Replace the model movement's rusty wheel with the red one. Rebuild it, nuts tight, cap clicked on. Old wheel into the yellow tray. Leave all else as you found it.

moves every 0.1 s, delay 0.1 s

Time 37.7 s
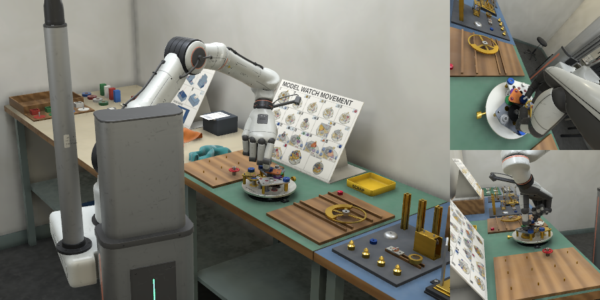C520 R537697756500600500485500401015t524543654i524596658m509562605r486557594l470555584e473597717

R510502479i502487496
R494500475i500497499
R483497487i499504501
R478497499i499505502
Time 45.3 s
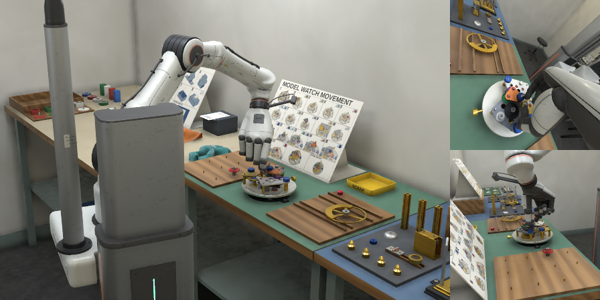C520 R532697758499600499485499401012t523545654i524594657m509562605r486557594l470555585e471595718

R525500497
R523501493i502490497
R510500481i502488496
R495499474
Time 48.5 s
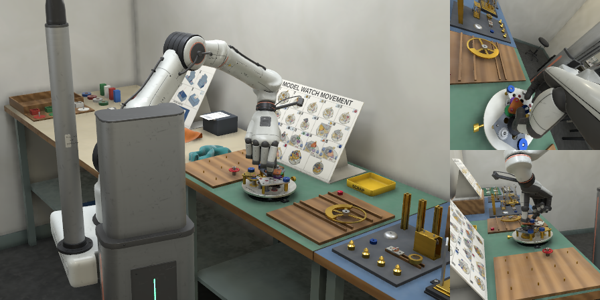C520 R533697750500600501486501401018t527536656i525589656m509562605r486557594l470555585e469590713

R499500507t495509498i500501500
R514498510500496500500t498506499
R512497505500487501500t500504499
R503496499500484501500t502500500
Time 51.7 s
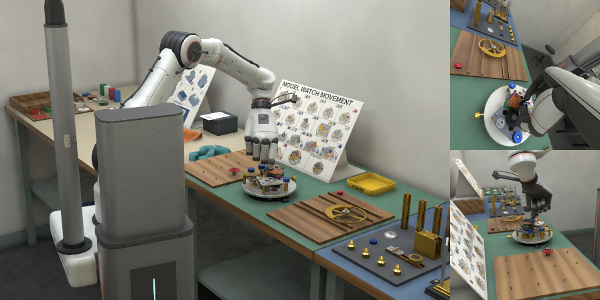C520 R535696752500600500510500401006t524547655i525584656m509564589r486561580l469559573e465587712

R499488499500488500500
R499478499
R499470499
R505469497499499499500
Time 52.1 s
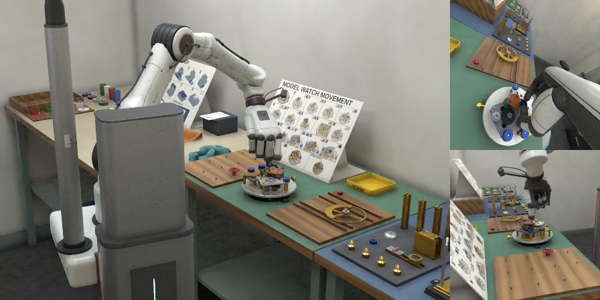C520 R535689752500600501526501404006t524547655i525584657m509564589r486561580l469559573e462583708

R518475490499496499500
R531488482500493500500
R541505476500491501500
R546517473500489500500
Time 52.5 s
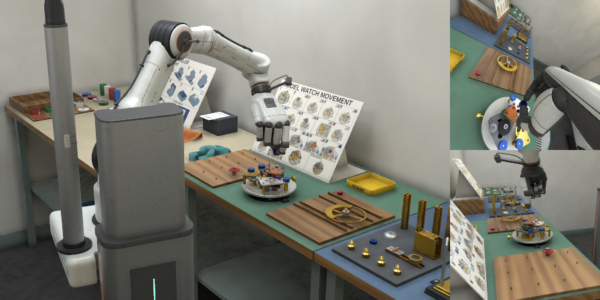C520 R545681747500600500534500406006t524547655i525584657m509564589r486561580l469559573e464582705

R548522472500488499500
R546523473500489499500
R545527474500490499500
R538532478500491498500
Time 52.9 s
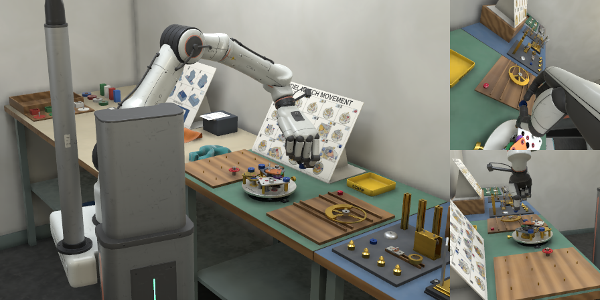C520 R566692735498600500549501413006t524547655i525584657m509564589r486561580l469559573e474586702

R525536486501494498500
R512537493501497498500
R503532497
R499525499500499498500
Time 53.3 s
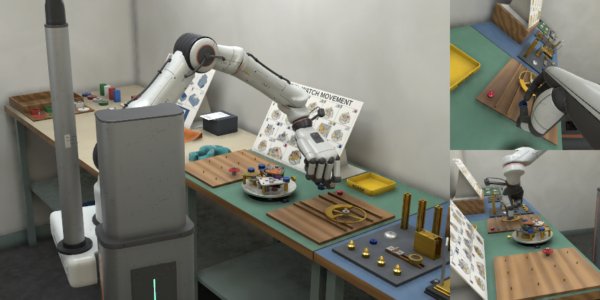C520 R576707730498600500556501417006t524547655i525584657m509564589r486561580l469559573e480592703

R499518500
R499511500
R499505500
hold
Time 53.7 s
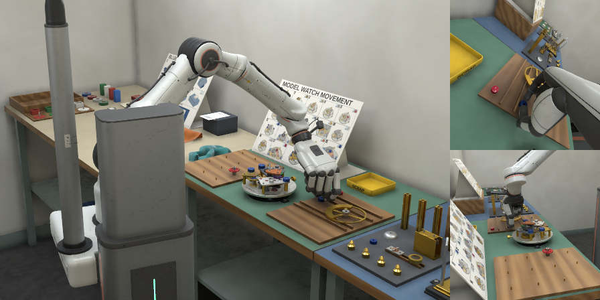C520 R576714730499600500556500417006t524547655i525584657m509564589r486561580l469559573e482594704

hold
Rt501504498i501497499
Rt500501500i500499500
Rt500499500i500501500
Rt500498500i500502500
Rt500497500i500503500
Rt500496500i499503500
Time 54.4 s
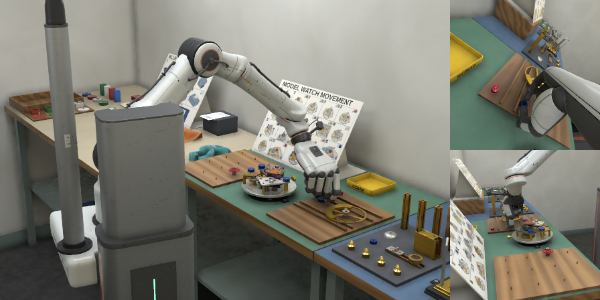C520 R576714730500600500556500417008t524545655i526586657m509564589r486561580l469559573e482594704

Rt500493500i499508500m500499505r500499502l501498503
Rt499492500i498510500m500498510r500495505l501496504
Rm500497511r500497509l501498507
Rt500497500m499500509r500499505l501499505
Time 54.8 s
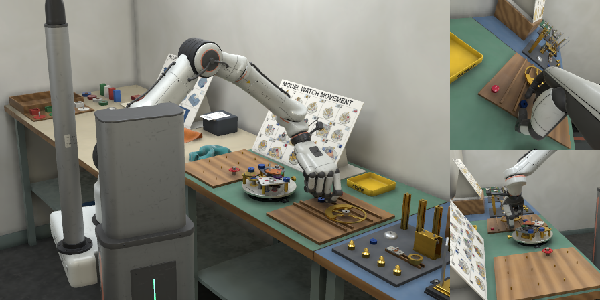C520 R576714730500600500556500417020t524537655i524596657m509561598r486557585l469556577e482594704

Ri500501500m499501506r500500503
Rm500501504r500500503l500500502
Rl500500502
Rr500500503l500500502
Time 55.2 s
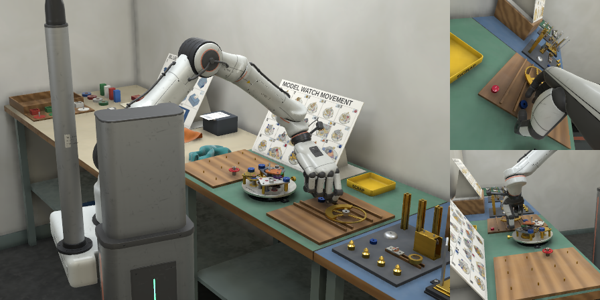C520 R576714730500600500556500417022t524536655i524597657m509562604r486557590l469556581e482594704

Rm500500501r500500503l501500502
Rr500500503l501500503
R499496500
R499488500
R498477501
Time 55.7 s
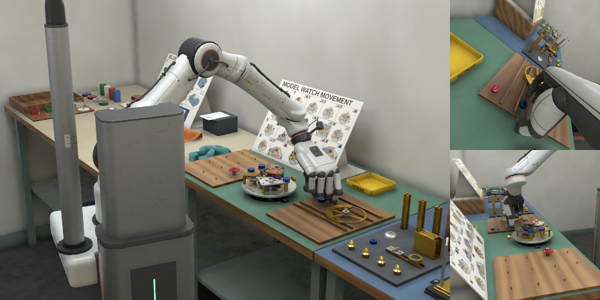C520 R576713730500600500556500417022t524536655i524597657m509562605r486557594l470556584e481593704

R495465502500498500500
R487458507500493500500
R474458514500486500500
R464462520500479500500
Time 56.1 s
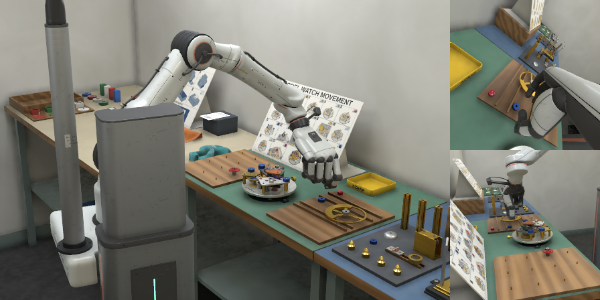C520 R572698732500600500563500422022t524536655i524597657m509562605r486557594l470556584e471583699

R458467524500476500500
R455472526500474501500
R453475527500473501500
R455480526500474501500
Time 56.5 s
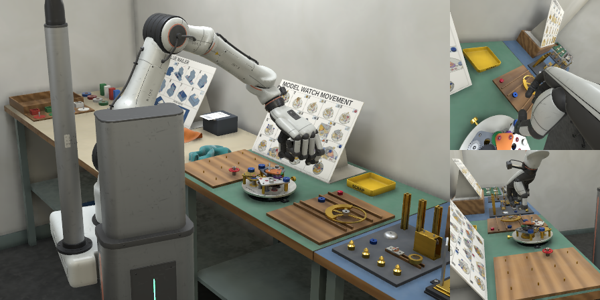C520 R554684743500600500587499451022t524536655i524597657m509562605r486557594l470556584e453572690

R462494522500478501500
R471509516501484501500
R486521508501492501500
R496526502
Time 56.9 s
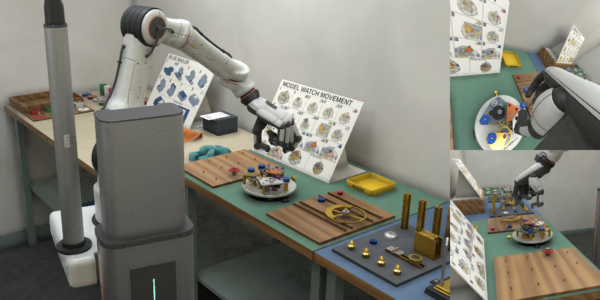C520 R539684752501600499598499478022t524536655i524597657m509562605r486557594l470556584e446569687

R500525499
R500518499
R499508499
hold
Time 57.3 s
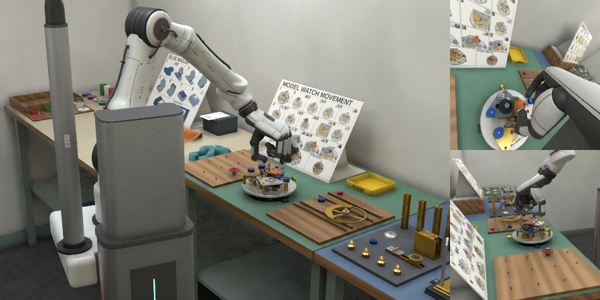C520 R539693752500600500598500479022t524536655i524597657m509562605r486557594l470556584e449571690

R499499500
hold
R500500500t499496500i499504500
R499502500t499494502i499506502
R499505500
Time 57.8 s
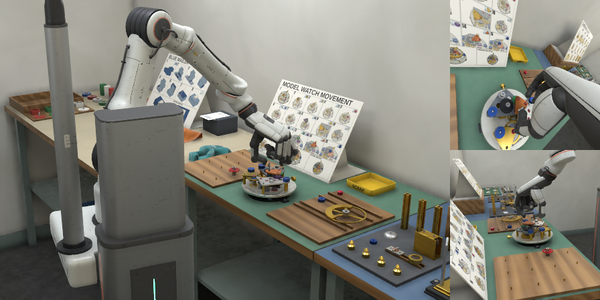C520 R539693752500600500598500478025t524534655i523599657m509562605r486557594l470556584e449571690

R499507500t499497502
R499508500
R499510500500500501500
R499510500
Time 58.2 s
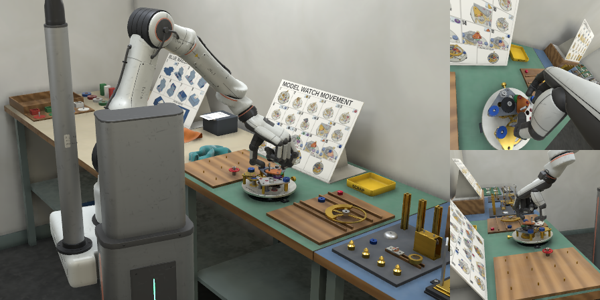C520 R539697752500600500598500478031t522530657i523602659m509562605r486557594l470556584e450572692

hold
R499501499
R499499499
hold
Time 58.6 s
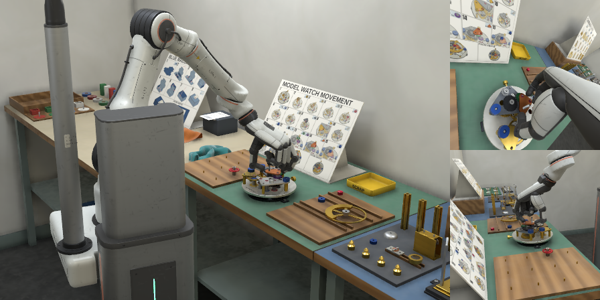C520 R539699752499600500598501478031t522530657i523602659m509562605r486557594l470556584e451572692

hold
Rt501503498i501498498
Rt501506498i501495498
Rt501505498
Ri500501500
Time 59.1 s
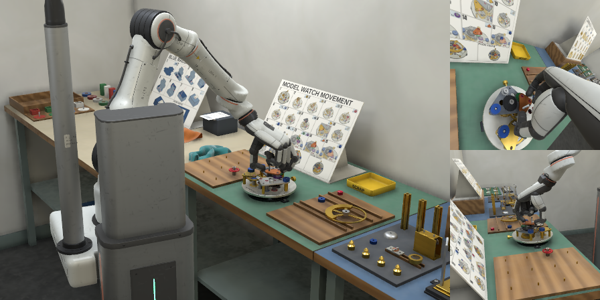C520 R539699752499600500598501478025t523535655i524600657m509562605r486557594l470556584e451572692

Rt499497501i500499499
Rt499499501i500497499m500500499r500500499l500500499
Rt500503498i501492498m500500496r500500496l500500497
R499499500m500499495l501500496
R499498500t501504498m500500495r500500496l501501496
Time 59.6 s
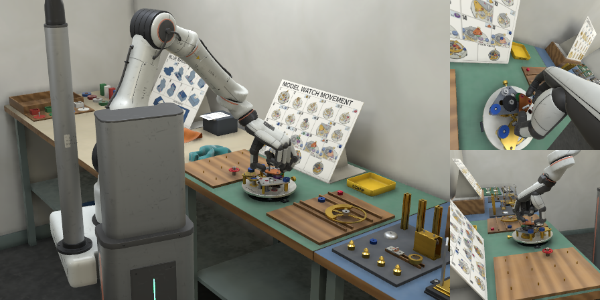C520 R539699752499600500598501478025t523534655i524599657m509562603r486557591l470556582e451572692

R499497500t501505499i501492498m500500495r500500496l501501496
R499495500t501505498m500500496r500500496
R499488500m500500496r500501496l500501497
R498481500i501492497m500500496r500501496l500501497
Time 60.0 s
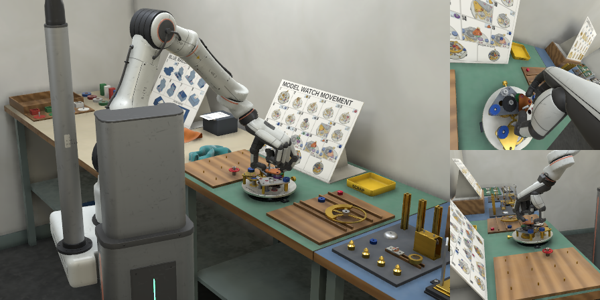C520 R539698752499600500598501478025t523534655i523599657m509562597r486557587l470557578e450572691

R498473500
R499468500m500500496r499501496l500501497
R501464494500501500500
R505464485500504500500m500501497r499501497l500501498
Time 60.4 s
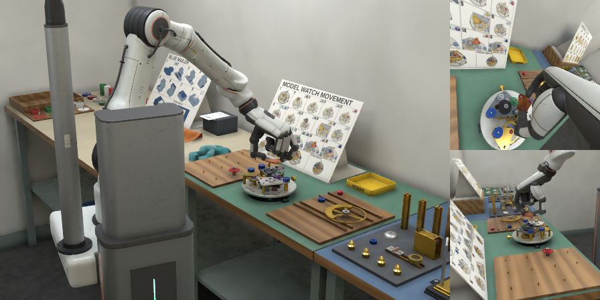C520 R539686752499600500598501478026t524533655i524598657m509562592r486558582l469558574e446569686

R511480470500508500500
R517503454500512500500m500502498r500502498l500501499
R520518446499514501500
R520519444499514500500
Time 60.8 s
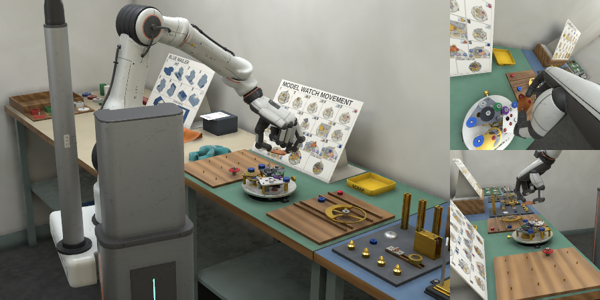C520 R545681737499600501594501465026t524533655i524598657m509563590r486560580l469559573e445568681

R519519444499514500500
R519519445499514499500
R520519445499515499500
R520519445499515499500
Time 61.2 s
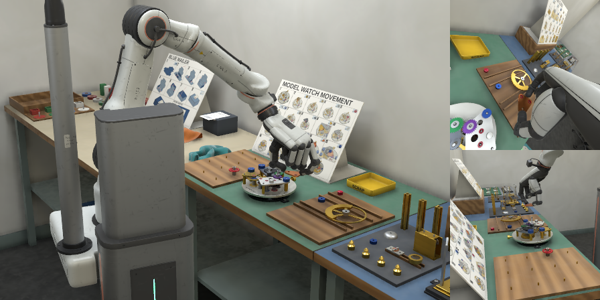C520 R553689713499600501584502446027t524533655i524598657m509564589r486560580l469560572e450569679

R519521446498514500500
R518523450498513500500
R513527464499510499500
R506532481499505498500
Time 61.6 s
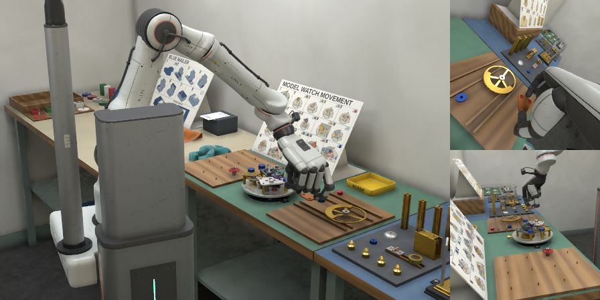C520 R562699690498600501572503430027t524533655i524598657m509564589r486560579l469560572e460572679

R501533493498502499500
R499530499t499506499r500501500
R498523500
R498516500
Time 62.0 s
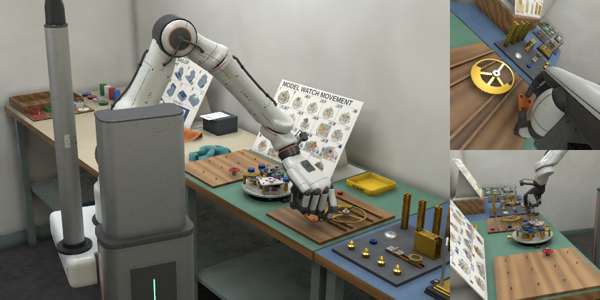C520 R563712687498600500570502429027t523533655i524598657m509564589r486561580l469560572e468576681

R499508500
hold
hold
Rt500504499i501496499
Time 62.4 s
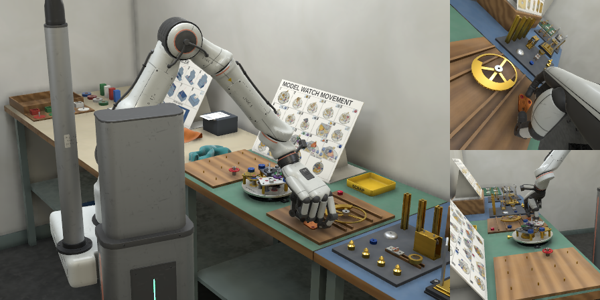C520 R563715687499600500570501428027t523532655i524597656m509564589r486561580l469560572e469577682

Rt500501500i500499500
Rt500499500i500501500
Rt500498500i500502500
Rt500497500i500503500
Rt499497502i499504500
Rt499498501
Rt500499501i499504501
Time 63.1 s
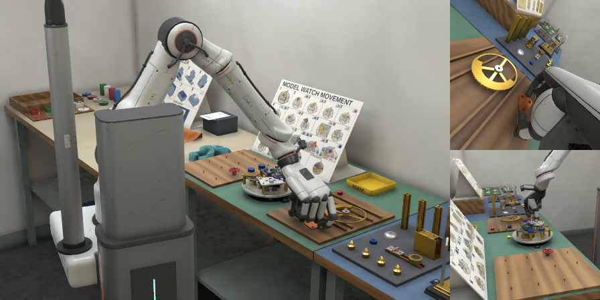C520 R563716687499600500570501429031t522530656i523600656m509564589r486561580l469560572e469577682

Ri500501500
Rt500498500
R499496500
R499488500i500500501
R499477501t500501500i500501501m500499505r500498503l501498503
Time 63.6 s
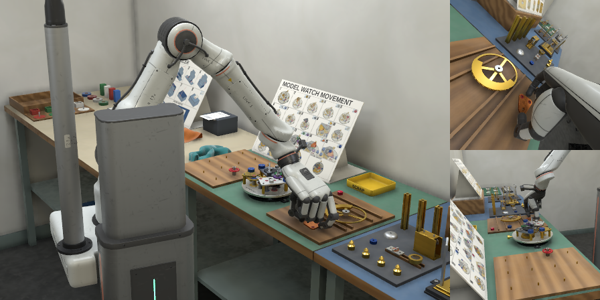C520 R563715687498600500570501428033t522528656i523601656m509564589r486561580l469560572e468576681

R498465502500501500500t501502500i500500501m500499508r500496505l500498504
R496460509500502500500t501503500m500499508r500497509l501497508
R491463524500505500500m500500509r500500506l500499505
R486469539500508500500m500499508r500500504
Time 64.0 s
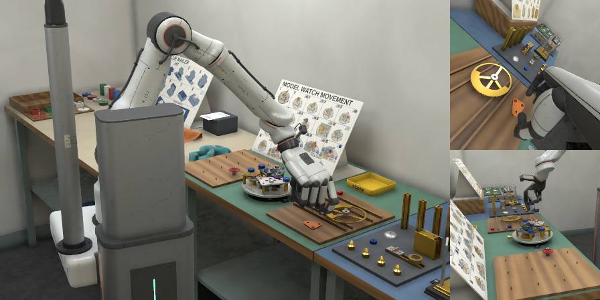C520 R562700690499600500568501427031t523530656i523602657m509563597r486557587l469557579e459572680

R483475549499509500500m500499506r500500503l500500502
R480478554500510501500m500500503l501500502
R480480555500511501500r500500503l501500502
R480480555500511501500m500500501r500500503l501500502
